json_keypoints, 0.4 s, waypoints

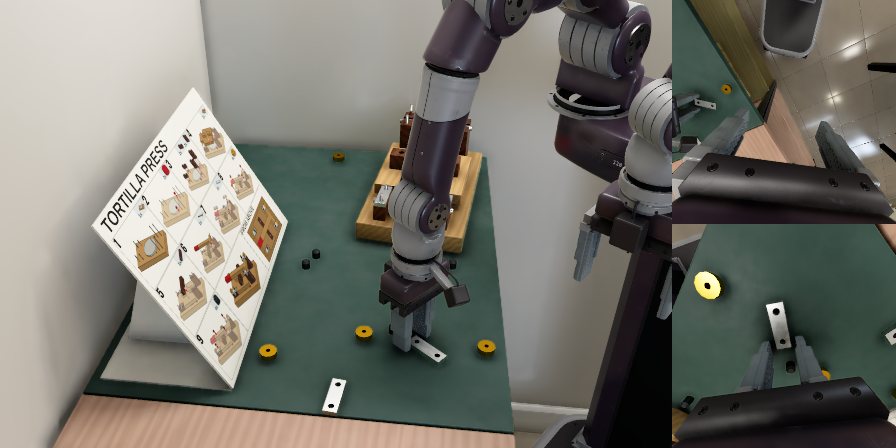R 428 -236 876, 0 0 -100, 100 -7 0, 33. L 351 15 1056, 0 0 -100, 0 100 0, 94. Base. Camera 1078 224 1602, -61 -57 -56, -68 73 -1
{"right": {"points": [428.1, -236.7, 996.5, 401.3, -234.2, 876.6, 454.0, -238.2, 876.4]}, "left": {"points": [350.6, 14.6, 1176.3, 350.6, 71.5, 1056.2, 350.5, -42.5, 1056.3]}, "base": [0.0, 0.0, 0.000]}

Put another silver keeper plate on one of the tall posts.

{"right": {"points": [428.0, -236.5, 993.1, 401.5, -234.1, 873.2, 454.1, -238.0, 873.1]}, "left": {"points": [350.2, 14.8, 1176.3, 350.3, 71.7, 1056.3, 350.2, -42.3, 1056.4]}, "base": [0.0, 0.0, 0.001]}
